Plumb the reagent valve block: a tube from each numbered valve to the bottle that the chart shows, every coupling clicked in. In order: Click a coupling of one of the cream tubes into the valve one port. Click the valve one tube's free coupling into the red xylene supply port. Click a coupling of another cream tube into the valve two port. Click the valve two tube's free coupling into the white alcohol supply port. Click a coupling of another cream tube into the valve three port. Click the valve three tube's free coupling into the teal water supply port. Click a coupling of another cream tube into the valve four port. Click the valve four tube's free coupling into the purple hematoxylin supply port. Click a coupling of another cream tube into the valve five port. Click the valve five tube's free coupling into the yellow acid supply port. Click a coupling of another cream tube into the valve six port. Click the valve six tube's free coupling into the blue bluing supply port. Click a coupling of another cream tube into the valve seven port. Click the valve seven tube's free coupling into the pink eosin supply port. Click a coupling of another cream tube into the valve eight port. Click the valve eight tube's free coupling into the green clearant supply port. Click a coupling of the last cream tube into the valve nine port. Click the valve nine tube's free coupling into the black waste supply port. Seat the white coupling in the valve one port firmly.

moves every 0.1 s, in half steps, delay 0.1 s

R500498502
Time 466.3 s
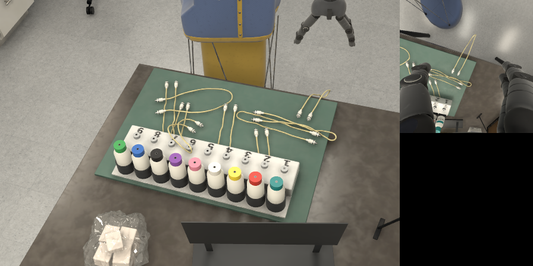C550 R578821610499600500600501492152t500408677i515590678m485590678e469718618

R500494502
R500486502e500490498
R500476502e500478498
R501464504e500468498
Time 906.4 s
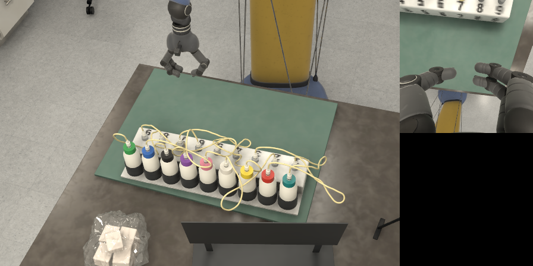C550 R458840595498599489403500526032t500469658i515524660m485524660e389727681

R520532500510502498500t500503500i500501500m500501500
R510524502t500505499i500498499m500498499
R505508502t500504500i500499500m500499500
Rt500503499i500497499m500497499
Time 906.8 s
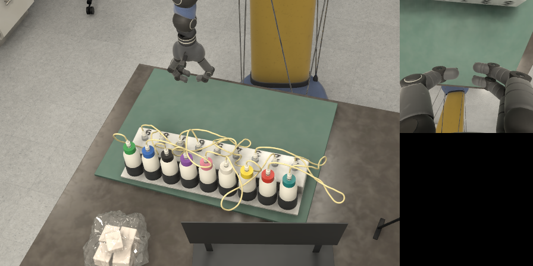C550 R462846595500600500404500529025t500474658i515522660m485522660e395728673

R503496503t500500501i500501501m500500501
Rt500500501
R503484501
R503464501
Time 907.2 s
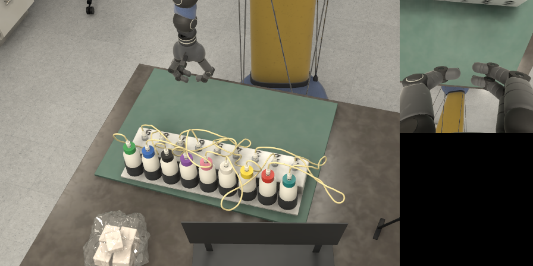C550 R463846595500600500404500529022t500477659i515521660m485521660e395728673

R512444497e512458503
R525432491498500501500e527436497
R546438480485498505500e523450497
R567456469468496507500e515474495
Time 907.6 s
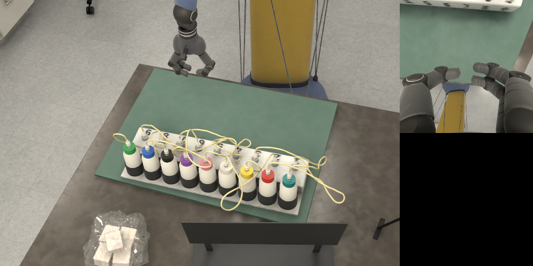C550 R465835594500600499404500529022t500477659i515522660m485521660e398719674

R579476461457496508500e507500491
R582490458451496504500e505524482
R589502453451494502500e509528474
R596510450452494499500e521530463
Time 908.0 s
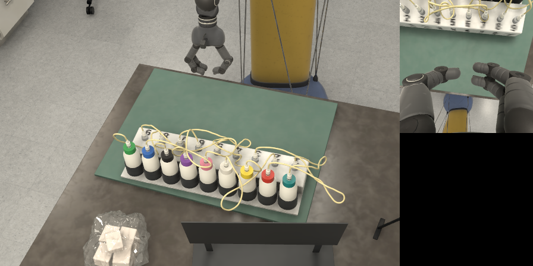C550 R483829583495594466403504524022t500477659i515522660m485521660e403718669

R601516445451496497500e531534452
R598518444453498497500
R598524444455500498500
R595528443456500499500
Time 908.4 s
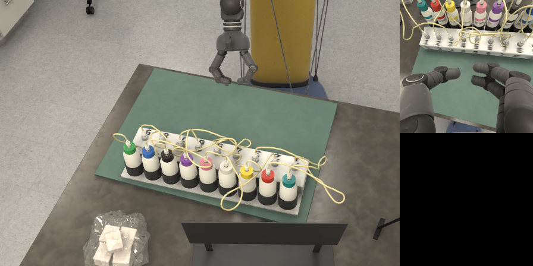C550 R501832571497580440403512520022t500477659i515522660m485521660e410722659

R594530440455502502500e576560423
R591534439455504502500e590562421
R589536439457506506500
R584536442456508510500
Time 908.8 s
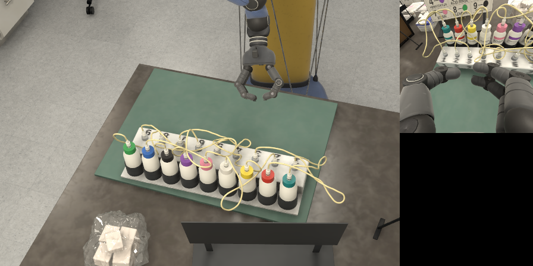C550 R521838557496557418403516517022t500477659i515522660m485521660e429732641

R574532448459510511500
R558528457464512512500
R545524463468512512500
R543526464469512514500e562648477
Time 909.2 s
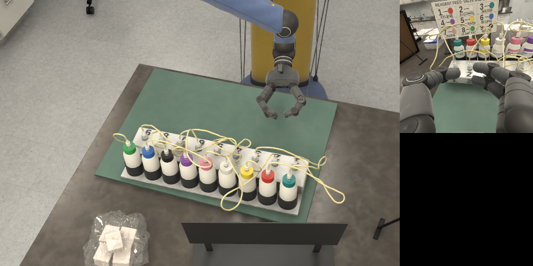C550 R538845543485529406403513519022t500477659i515522660m485521660e457761625

R540526461470512517500e556636493
R535528461472514516500e564600492
R529520468477512512500e568552490
R519510488486506508500
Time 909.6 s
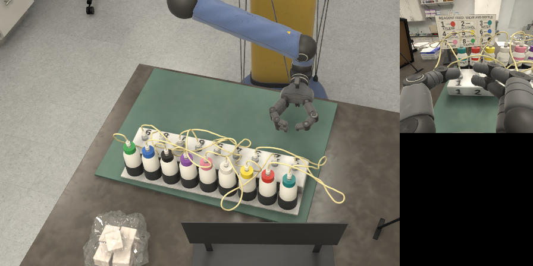C550 R545850534475511404404508525022t500477659i515522660m485521660e465783625

hold
hold
hold
hold
